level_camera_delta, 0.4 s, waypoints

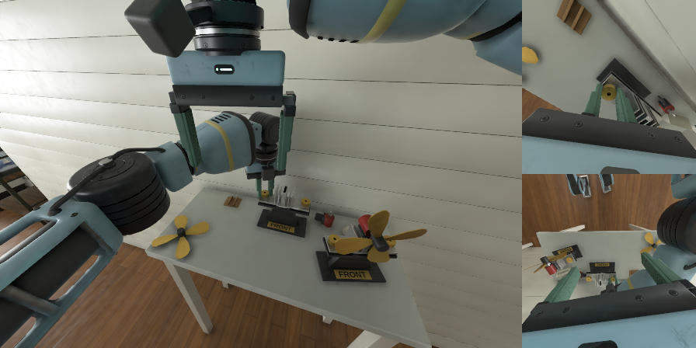R -32 116 212, 0 100 0, -100 0 8, 110. L 12 355 424, 0 100 0, 98 0 20, 24. Base. Head 4 34. Camera 1278, 0 56 83, 100 0 0

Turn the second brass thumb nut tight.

R500500500 L500500501500425500515 B500500500 E501500
